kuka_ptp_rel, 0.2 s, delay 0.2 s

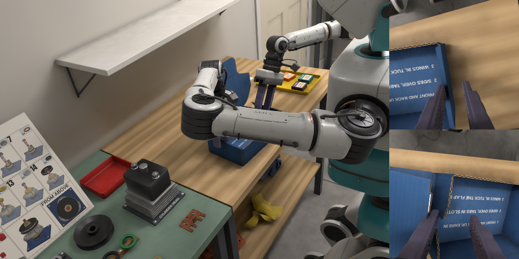R joints 82 50 -84 110 -83 67 -116, 440 -96 68, 5 46 -88, 9 88 47, 51. L joints 104 31 -103 95 -78 82 -124, 472 124 87, 0 -1 -100, 11 99 -1, 28. Torso joints 291. Base. Camera -83 848 761, 56 -61 -56, -79 -59 -15

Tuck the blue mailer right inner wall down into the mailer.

R: PTP_REL {A1 2.26, A2 -7.31, A3 -3.22, A4 -3.91, A5 -1.89, A6 7.04, A7 4.25}
L: PTP_REL {A1 0.01, A2 -0.07, A3 0.00, A4 -0.02, A5 0.01, A6 0.03, A7 0.05}
L: GRIP(28.9)
